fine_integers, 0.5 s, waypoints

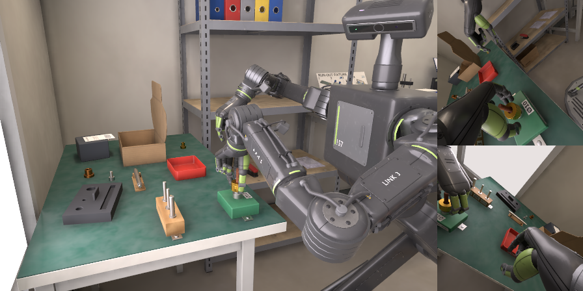R 384 -251 139, 0 0 -100, 98 18 0, 16, tips 15 25 124, 15 68 125, 6 44 75, -10 40 67, -21 39 59. L 404 -19 71, 0 4 -100, -10 99 4, 46, tips 15 -16 124, 24 -77 125, 6 -77 125, -10 -41 66, -22 -40 59. Base. Camera 573 732 417, -15 -94 -29, -99 16 0
38390,-25068,13875,-20083,-24096,-14,1599,1513,2507,12448,1495,6846,12535,612,4366,7462,-999,4012,6650,-2098,3896,5924,40409,-1942,7113,1515,-31353,-594,4613,1485,-1635,12423,2353,-7748,12517,635,-7748,12506,-973,-4054,6606,-2167,-3956,5921,0,0,0

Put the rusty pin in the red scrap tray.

38306,-25082,13908,-20172,-24025,-6,1573,1522,2519,12449,1554,6817,12543,604,4371,7478,-914,4026,6615,-2141,3894,6007,40339,-1956,7239,1643,-31397,-151,3882,1499,-2231,12432,2354,-7248,12517,635,-7148,12506,-974,-4057,6620,-2138,-3978,5911,8,60,3
